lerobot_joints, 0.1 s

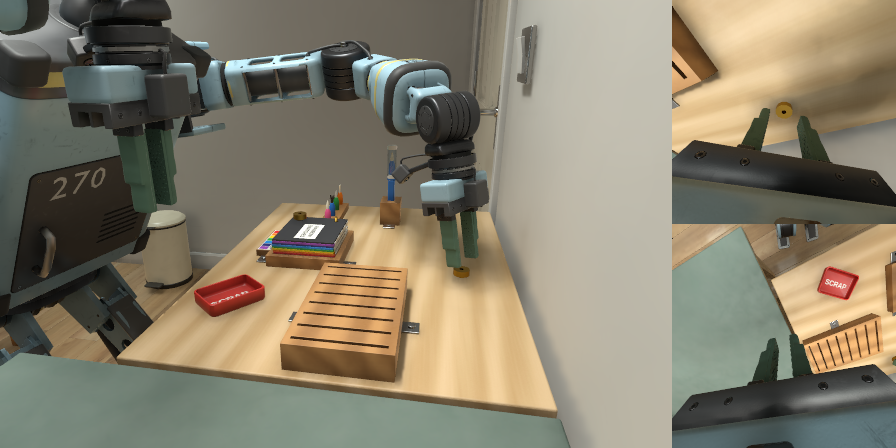R joints 148 48 -96 120 -67 93 -110, 414 -198 199, 0 1 -100, -2 100 1, 17. L joints 129 24 -109 71 98 -67 24, 661 154 36, 19 -7 -98, 37 93 0, 40. Torso joints 356. Base. Camera 755 -526 320, -39 86 -33, 91 40 -2
{"right_j1.pos": 147.8, "right_j2.pos": 48.4, "right_j3.pos": -95.7, "right_j4.pos": 119.9, "right_j5.pos": -66.8, "right_j6.pos": 93.2, "right_j7.pos": -109.5, "right_grip.pos": 16, "left_j1.pos": 128.7, "left_j2.pos": 23.8, "left_j3.pos": -109.4, "left_j4.pos": 71.0, "left_j5.pos": 97.6, "left_j6.pos": -66.7, "left_j7.pos": 24.3, "left_grip.pos": 36, "t1.pos": 355.9, "forward.pos": 0.0, "left.pos": 0.0, "turn_left.pos": 0.0}

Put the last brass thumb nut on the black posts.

{"right_j1.pos": 147.4, "right_j2.pos": 48.4, "right_j3.pos": -96.0, "right_j4.pos": 120.1, "right_j5.pos": -67.1, "right_j6.pos": 92.9, "right_j7.pos": -109.5, "right_grip.pos": 16, "left_j1.pos": 127.0, "left_j2.pos": 23.4, "left_j3.pos": -110.2, "left_j4.pos": 70.6, "left_j5.pos": 96.9, "left_j6.pos": -64.9, "left_j7.pos": 24.6, "left_grip.pos": 36, "t1.pos": 358.7, "forward.pos": 0.0, "left.pos": 0.0, "turn_left.pos": 0.0}
